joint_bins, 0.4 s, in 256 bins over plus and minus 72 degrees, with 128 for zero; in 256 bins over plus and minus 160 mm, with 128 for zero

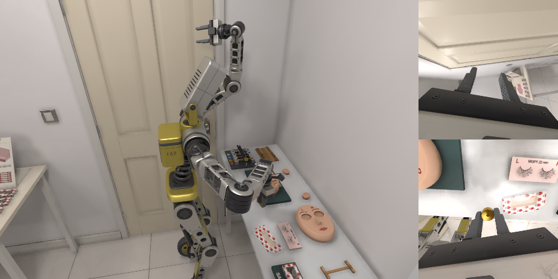R joints 103 74 -115 130 -95 78 39, 324 -284 108, 0 0 -100, 27 -96 0, 26. L joints 122 -7 -10 61 -148 -103 60, 128 241 785, -81 57 -15, -6 -33 -94, 50. Torso joints 458. Base. Camera -31 -1093 960, 12 85 -51, 99 -16 -3

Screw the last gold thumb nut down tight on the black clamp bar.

128 127 128 128 128 128 129 42 128 128 128 128 128 128 128 116 128 98 127 138
